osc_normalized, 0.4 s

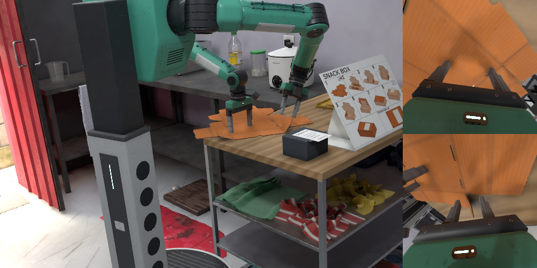R 573 -272 58, -42 12 -90, 65 -66 -39, 46. L 466 -101 15, 0 -1 -100, -96 27 0, 95. Base. Camera -1125 -1146 629, 74 59 -32, 59 -80 -10

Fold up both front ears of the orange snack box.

[-0.261, -0.052, 0.029, 0.034, 0.140, 0.032, 0.17, 0.002, -0.001, -0.001, 0.000, 0.000, 0.000, -0.75, 0.000, 0.000, 0.000]
